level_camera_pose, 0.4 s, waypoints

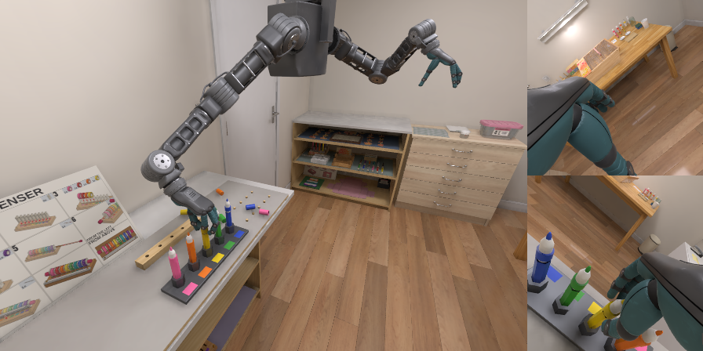R -183 445 571, 1 100 0, 95 -1 -31, 31, tips 14 24 124, 24 70 126, 7 70 126, -10 40 66. L 723 93 1054, 0 100 0, -81 0 58, 96, tips 15 12 123, 21 -106 124, 4 -106 125, -13 -107 122. Base. Camera 570, -1 43 90, 100 1 0
R454611393501600500595499469031t500500500i500500500m500500500r500500500 L681523513500600500419500558096t500500500i500500500m500500500r500500500 B500500500

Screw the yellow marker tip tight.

R454611393501600500595499469019t501506500i500493500m500494500r500501499
